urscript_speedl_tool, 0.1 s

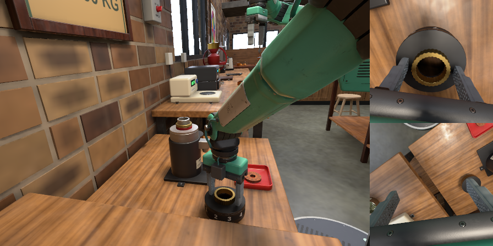R 295 -38 884, 0 100 0, -61 0 -79, 110. L 88 377 472, 0 100 0, 79 0 -61, 72. Camera 429, -2 32 95, 100 6 0

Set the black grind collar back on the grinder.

speedl(in_tool([0.000, 0.000, 0.000, 0.00, 0.00, 0.00]), a=5) # right
rq_move(0) # right
speedl(in_tool([0.003, -0.003, 0.002, 0.03, -0.02, -0.04]), a=5) # left
rq_move(180) # left
